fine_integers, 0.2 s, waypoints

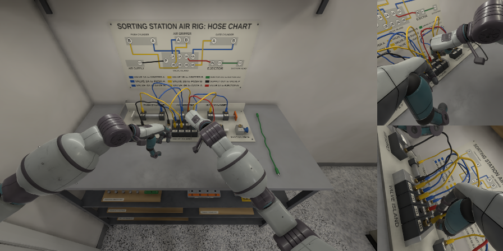R 716 -40 97, 66 -16 -74, 63 66 42, 0, tips 20 48 152, 35 72 156, 8 58 151. L 525 112 116, -7 -26 -96, -90 43 -5, 35, tips 23 -20 140, 23 -96 141, 9 -54 93. Base. Head 0 45. Camera 116 0 666, 71 0 -71, 0 -100 0
71632,-3987,9711,10538,21676,1958,0,1977,4790,15227,3495,7155,15585,815,5811,15120,52547,11226,11554,15598,-24778,2813,3497,2277,-2004,13963,2304,-9647,14114,883,-5435,9255,0,0,0,-10,7846

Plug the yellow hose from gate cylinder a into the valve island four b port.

71631,-4088,9010,10538,21676,1958,0,2371,6808,14472,3120,5617,15033,780,5460,14952,52610,11217,11545,15597,-24776,2811,3528,2223,-1951,13985,2300,-9736,14131,884,-5447,9252,10,2,0,-3,7845
